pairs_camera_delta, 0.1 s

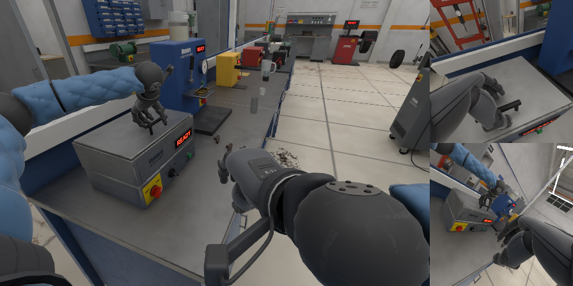R 32 85 344, -10 55 83, -22 -83 52, 31, tips 15 27 125, 26 74 125, 6 75 125, -15 75 121. L -207 -83 711, 26 59 77, 91 11 -39, 47, tips 17 -17 123, 27 -80 125, 6 -80 125, -16 -80 121. Head 36 32. Camera 565, 0 -85 -53

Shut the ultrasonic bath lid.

R: position x=+0 y=+0 z=+0 thumb thumb_x=+0 thumb_y=-1 thumb_z=+0 index index_x=+0 index_y=+0 index_z=+0 middle middle_x=+0 middle_y=+0 middle_z=+0 ring ring_x=+0 ring_y=+0 ring_z=+0 | L: position x=+6 y=+2 z=-3 grip=+20 thumb thumb_x=-1 thumb_y=+11 thumb_z=+0 index index_x=+1 index_y=-8 index_z=+0 middle middle_x=+0 middle_y=-9 middle_z=+0 ring ring_x=-1 ring_y=-9 ring_z=+0 | head pan=+0.1 tilt=+0.1
